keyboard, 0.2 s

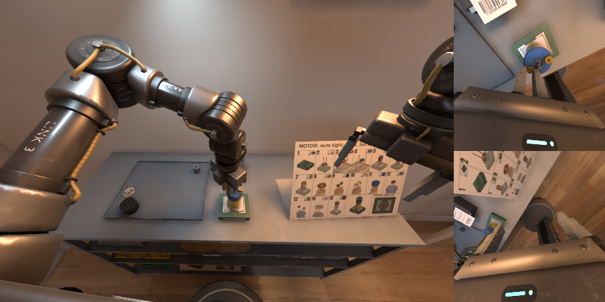R 299 249 196, 0 100 0, 70 0 -71, 110. L 3 443 293, 0 100 0, 70 0 -71, 14. Base. Camera 588, 0 67 74, 100 0 0

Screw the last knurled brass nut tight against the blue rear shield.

L> w2 e22 x13
